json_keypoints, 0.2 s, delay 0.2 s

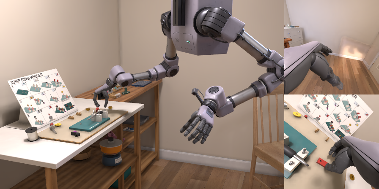R 385 -474 72, 1 0 -100, 80 -60 1, 31, tips 15 24 124, 23 70 126, 5 70 125, -11 40 66, -27 38 59. L 243 364 164, 72 -6 -69, -24 -95 -17, 96, tips 15 12 123, 26 -105 124, 5 -106 125, -16 -106 122, -40 -102 103. Base. Camera 794 1478 619, -31 -92 -24, -95 33 -2
{"right": {"points": [383.4, -473.8, 192.4, 364.2, -459.0, 72.2, 405.2, -489.5, 72.7], "thumb": [14.9, 23.6, 124.3], "index": [22.5, 69.7, 125.5], "middle": [5.0, 69.6, 125.5], "ring": [-11.3, 40.0, 65.9], "little": [-27.1, 37.9, 59.1]}, "left": {"points": [156.4, 370.5, 246.9, 229.2, 308.2, 154.3, 257.2, 419.0, 174.5], "thumb": [15.0, 12.0, 123.1], "index": [25.9, -105.4, 124.4], "middle": [5.0, -106.2, 125.3], "ring": [-16.1, -106.4, 121.7], "little": [-39.7, -102.0, 103.2]}, "base": [0.0, 0.0, 0.000]}

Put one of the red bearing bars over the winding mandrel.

{"right": {"points": [384.2, -473.7, 167.9, 363.7, -458.6, 47.9, 404.8, -488.8, 47.9], "thumb": [15.0, 23.9, 123.8], "index": [22.6, 69.7, 125.6], "middle": [5.0, 69.5, 125.5], "ring": [-11.4, 40.0, 66.1], "little": [-27.4, 37.9, 59.3]}, "left": {"points": [156.2, 370.5, 246.9, 229.0, 308.3, 154.2, 257.0, 419.0, 174.5]}, "base": [-0.1, 0.0, 0.000]}
